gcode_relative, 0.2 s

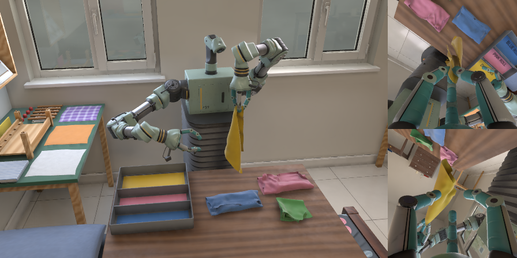R 466 -150 218, 1 93 -36, -100 1 0, 50, tips 0 -33 146, 29 17 146, -28 17 147. L 483 36 394, 0 0 -100, 91 -41 0, 0, tips 0 9 148, 6 -4 149, -4 -4 148. Base. Camera 1727 -331 973, -88 12 -47, 14 99 -2

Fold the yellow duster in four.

T1 G91 G1 X-0.9 Y2.2 Z-1.3 A0.0 B0.0 C0.0 S50.5
T2 G91 G1 X-0.6 Y-0.4 Z0.1 A0.1 B0.2 C-8.3 S9.3
